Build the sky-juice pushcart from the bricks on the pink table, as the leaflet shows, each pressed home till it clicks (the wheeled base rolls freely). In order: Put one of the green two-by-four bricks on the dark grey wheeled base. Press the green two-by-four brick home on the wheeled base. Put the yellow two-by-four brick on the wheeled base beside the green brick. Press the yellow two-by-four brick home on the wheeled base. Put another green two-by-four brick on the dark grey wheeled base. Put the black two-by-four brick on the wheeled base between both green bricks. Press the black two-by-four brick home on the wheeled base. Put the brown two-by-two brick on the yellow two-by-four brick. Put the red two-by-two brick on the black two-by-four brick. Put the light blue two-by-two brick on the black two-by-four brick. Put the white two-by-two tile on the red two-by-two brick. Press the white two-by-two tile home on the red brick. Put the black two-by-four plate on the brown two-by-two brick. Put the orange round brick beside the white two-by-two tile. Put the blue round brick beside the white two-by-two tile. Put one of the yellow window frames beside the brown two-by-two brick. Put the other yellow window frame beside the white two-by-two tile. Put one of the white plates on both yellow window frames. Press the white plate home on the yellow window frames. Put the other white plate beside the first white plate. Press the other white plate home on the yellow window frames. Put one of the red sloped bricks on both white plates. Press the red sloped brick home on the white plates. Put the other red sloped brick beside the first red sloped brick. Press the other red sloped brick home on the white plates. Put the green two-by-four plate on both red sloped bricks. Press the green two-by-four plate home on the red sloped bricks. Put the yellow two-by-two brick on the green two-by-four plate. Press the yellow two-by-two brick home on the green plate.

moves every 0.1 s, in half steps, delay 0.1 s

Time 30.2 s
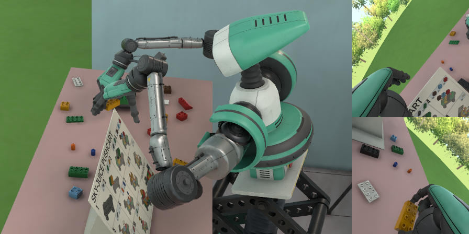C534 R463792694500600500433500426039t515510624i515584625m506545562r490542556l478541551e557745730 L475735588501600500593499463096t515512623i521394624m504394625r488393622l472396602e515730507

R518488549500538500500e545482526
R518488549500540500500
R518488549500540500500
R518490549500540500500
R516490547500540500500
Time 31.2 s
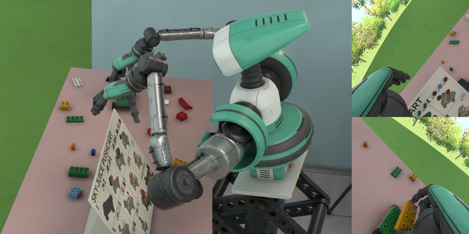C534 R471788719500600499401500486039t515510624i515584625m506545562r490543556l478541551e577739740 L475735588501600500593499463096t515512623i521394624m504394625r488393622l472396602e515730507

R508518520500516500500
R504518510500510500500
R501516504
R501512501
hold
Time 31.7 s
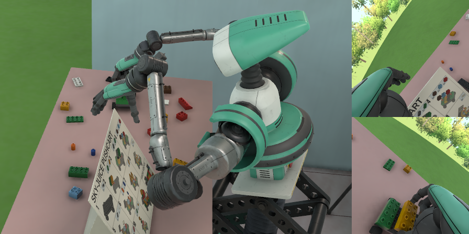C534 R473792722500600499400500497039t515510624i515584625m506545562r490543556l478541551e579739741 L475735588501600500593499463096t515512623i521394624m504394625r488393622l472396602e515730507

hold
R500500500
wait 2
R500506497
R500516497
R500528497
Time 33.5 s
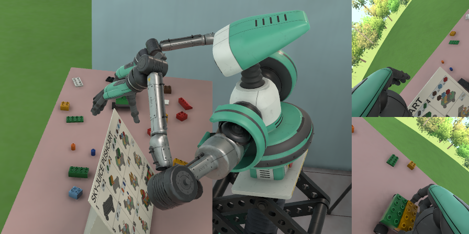C534 R473800722500600499400500497040t515510624i515584625m506545562r490543556l478541551e579741740 L475735588501600500593499463096t515512623i521394624m504394625r488393622l472396602e515730507

Rt500498500i500502500
R500498500t500498500i500502500
R501492499t500494500i500505500m500499502r500499501l500499501
R501486499t500493500i500507500m500499506r500499502l501497503
R500474500m500499508r500498506l501498505
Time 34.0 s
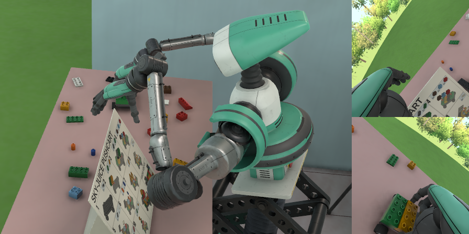C534 R473800722500600499400500497045t515506624i515588625m506545563r490543556l478541551e579741740 L475735588501600500593499463096t515512623i521394624m504394625r488393622l472396602e515730507

R503466500500500497500m500499507r500499504
R520468501501500486500m500500505
R540478502503500473500m500500504r500498503l500500502
R549484504503500465500r500498503e493476498
R548488502503500465500r500499503l500500502
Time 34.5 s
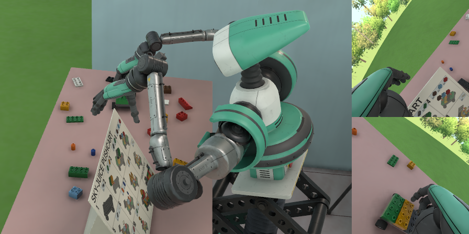C534 R477793722509600500400509497052t515501624i515593625m506543573r490540562l479539556e579739741 L475735588501600500593499463096t515512623i521394624m504394625r488393622l472396602e515730507

R531498501503500476500l500500502
R513510499r500501502
R504524499l500500502
R506530500
R508534500
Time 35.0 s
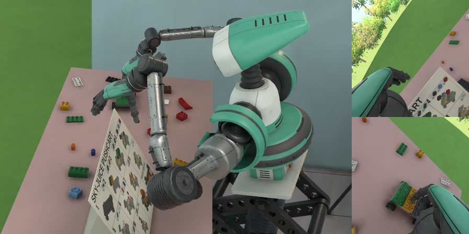C534 R484794722525597501403525497052t515501624i515593625m506543574r490540565l478539559e578736740 L475735588501600500593499463096t515512623i521394624m504394625r488393622l472396602e515731508

R510542502
R507542502i501501500
R508540503
hold
R510536505i502502501
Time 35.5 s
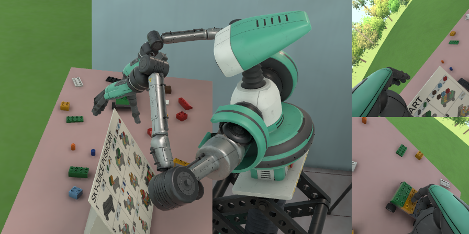C534 R484795721520598501402520497052t515501624i514592625m506543574r490540566l478539560e580738741 L476734587501600500593499463096t515512623i521394624m504394625r488393622l472396602e515730507

R506522503
R503506503i503502501
R500490503
R497478503i502502500
R497478500i500501500
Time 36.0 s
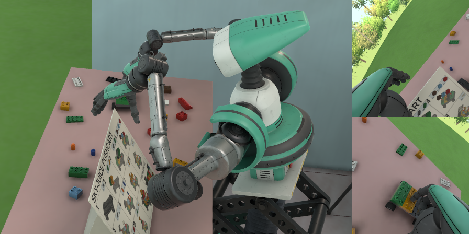C534 R484795722523597501403523497053t515501624i516594626m506543574r490540566l478539560e579737741 L475735588501600500593499463096t515512623i521394624m504394625r488393622l472396602e515731508

Ri499499500
Ri498499500
hold
hold
hold
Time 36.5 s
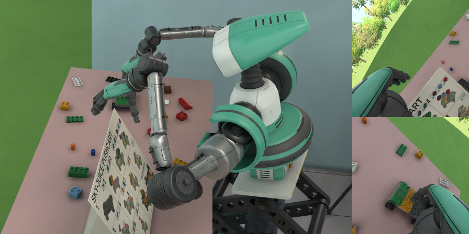C534 R484792722525597501403525497053t515501624i515594626m506543574r490540566l478539560e578736740 L475734588501600500593499463096t515512623i521394624m504394625r488393622l472396602e515731508

R500492500t500503500i500499500
R500484500t500508500i500493500
R500482497t500510500i500489500
R498486489500496500500t500505500
R488484463501484501500t500504500i500497500e483488494
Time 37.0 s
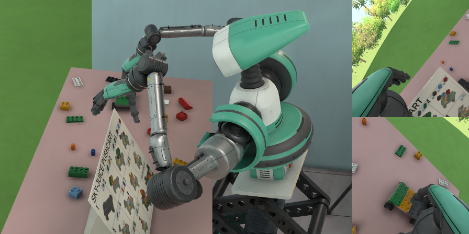C534 R484789722525597501403525497040t515509624i515585626m506543574r490540566l478539560e577736740 L475734588501600500593499463096t515512623i521394624m504394625r488393622l472396602e515731508

R479480435504472504500i500498500e468486489
R472480412504466507500t501512499i501490499m500500498r500500498l501500498e460488485
R469488404504462507500t500501500i500499500m500501500r499500500l501500500
R466492404504460507500i500502500m500500501r500500501
R468494402502460509500m500500501
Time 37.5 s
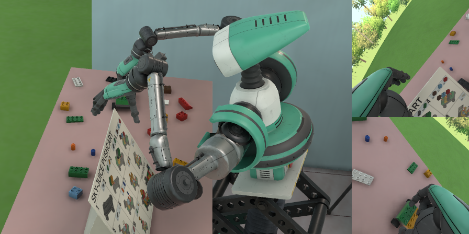C534 R478786706520597509406522476029t515516624i515578625m506544573r490540565l479539559e570734737 L475735587501600500593499463096t515512623i521394624m504394625r488393622l472396602e515731508

R468496399502462509500
R468498399502462509500e446498468
R465502399501460510500e445498463
R465502399501460510500
R468506399500462508500
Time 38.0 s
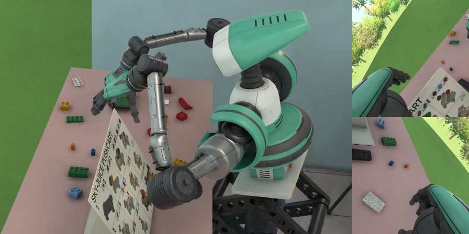C534 R469785681509598517418517445036t515512624i515582626m506544574r490540566l479539560e556734730 L475734588501600500593499463096t515512623i521394624m504394625r488393622l472396602e515730508

R468506399500462508500
R466506401498462510500e449512449
R467508398498460510500e450512445
R466508401498462510500e452514441
R466512401495462510500e452520435
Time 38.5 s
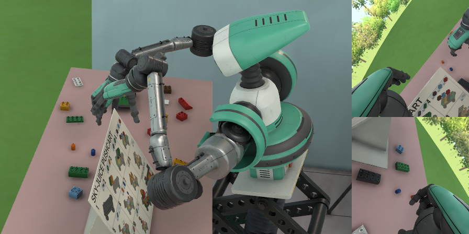C534 R460786656495598518440511421036t515512624i515582626m506544574r490540566l479539560e542736717 L475734588501600500593499463096t515512623i521394624m504394625r488393622l472396602e515730507

R468512402495462510500
R468514402495462510500
R469516404495462510500
R466518406494462508500
R468524408494462508500
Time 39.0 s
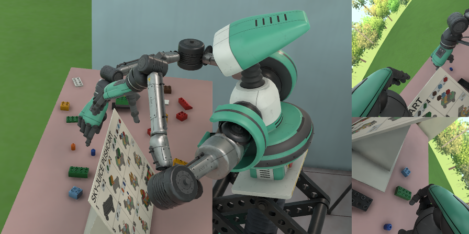C534 R451790631483598511469505405036t515512624i515582626m506544574r490540566l479539560e531742698 L475735588501600500593499463096t515512623i521394624m504394625r488393622l472396602e515730507

R469530412495464507500
R478532434495472507500
R486528458497482506500
R492522483498492504500
R495516491500496503500
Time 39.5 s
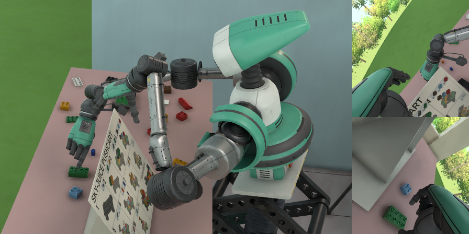C534 R444797612477597502495500400036t515512624i515582626m506544574r490540566l479539560e526749676 L475735587501600500593499463096t515512623i521394624m504394625r488393622l472396602e515730507

R497512497
R500508500
R501502501500500500500
hold
R500498500
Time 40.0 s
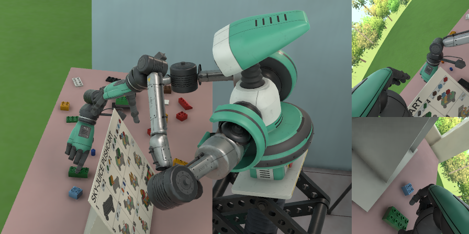C534 R444800611476597501497500400036t515512624i515582626m506544574r490540566l479539560e526750673 L475735588501600500593499463096t515512623i521394624m504394625r488393622l472396602e515730507

hold
hold
R500514506t500506500i500495500
R500528508500502500500
R498536510t500506500i500495500e503512506
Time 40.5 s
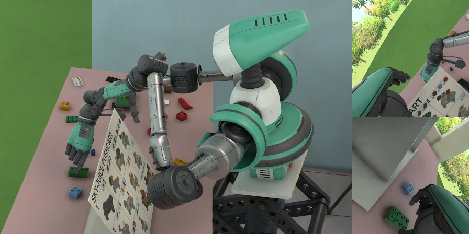C534 R444802611476597501497500400032t515514624i515580626m506544574r490540566l479539560e526750673 L475735588501600500593499463096t515512623i521394624m504394625r488393622l472396602e515730507

R500534506t500504500i500495500e501510501
R498528504t500504500i500495500
R501520501t500504500i500494500
R501510499t500504500i500494500
Rt500504500i500494500
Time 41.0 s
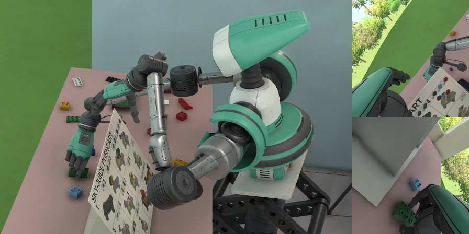C534 R443809612476597501496500400021t515521624i515572626m506543574r490540566l479539560e527753673 L475735588501600500593499463096t515512623i521394624m504394625r488393622l472396602e515730508

R500500500t500504500i500494500
Rt500505500i500494500
Rt500503499i500496499
Rt500508498i501491497m500500498r500500498l500500498
Rt501513497i502486496m500500497r500500497l500500497
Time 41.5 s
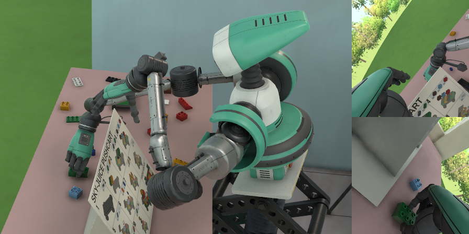C534 R443809612476597501496500400016t515524624i515566626m506544574r490540566l479539560e527753673 L475735588501600500593499463096t515512623i521394624m504394625r488393622l472396602e515730508

R500496500t501515496i502486496m500500497l501500497
R501488501t501516496i502486496m500500497r500500497l501500497
R501476504m500500497r500500497
R504468510m500500497l500500498
R506458527t501515497m500500497r500500497l500500498
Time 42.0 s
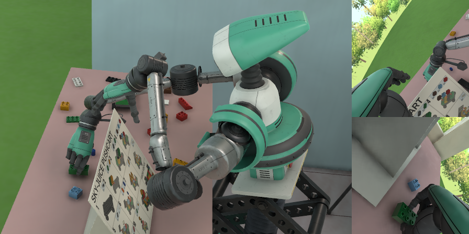C534 R443806613476597501496500400015t515525624i515566625m507544569r491540561l479539555e527753674 L475735588501600500593499463096t515512623i521394624m504394625r488393622l472396602e515730508

R513450550e504476567
R518450576m500500497r499500497l500501498e511474587
R524458595499498499500e521480594
R526468606t501515496m500500497r500501498l500501498e528490593
R525474610e533494586
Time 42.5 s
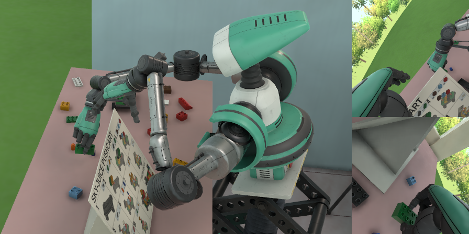C534 R447795629475597501496500400015t515524624i515566625m507544565r490540558l479540553e529748691 L475735588501600500593499463096t515512623i521394624m504394625r488393622l472396602e515730507

R526478612501498499500e537498580
R526480612501496499500m500501499r499501499l500501499e539498573
R527482610e541498566
R527484610e541496560
R526484612499498499500r500502499l500501500e541496554
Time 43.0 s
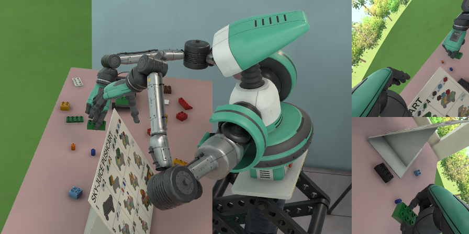C534 R454790657475597501498500400016t515525624i515566625m507545563r490541556l478541551e538747711 L475735588501600500593499463096t515512623i521394624m504394625r488393622l472396602e515731508

R526488612e542498549
R526490612501498499500e539498543
R527490610501498499500e538496539
R527492610501498499500e535496533
R526492612500498500500e531494528
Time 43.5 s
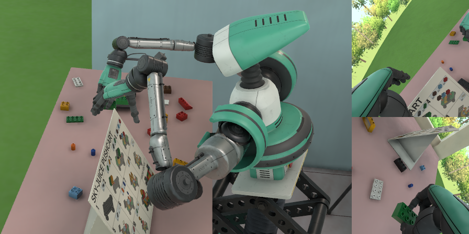C534 R462787688476597500500500400016t515525624i515566625m507545563r490543556l478542551e551746725 L475735588501600500593499463096t515512623i521394624m504394625r488393622l472396602e515730507

R526494612500498500500e527494524
R526498612501498499500e523496519
R526498612501498499500e516496515
R526500612501498499500e512494510
R526506609500498500500e508496506
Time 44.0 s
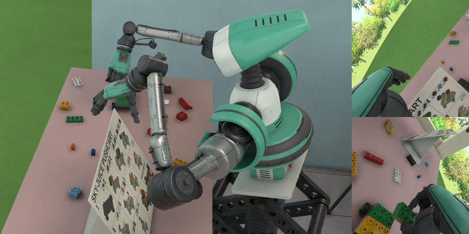C534 R468786713476597500502500400016t515525624i515566625m507545563r490543556l478542551e556745729 L475735588501600500593499463096t515512623i521394624m504394625r488393622l472396602e515730507

R526514606500498500500e500498500
R521520589501498499500e492498494
R514522560
R507520531
R504516513
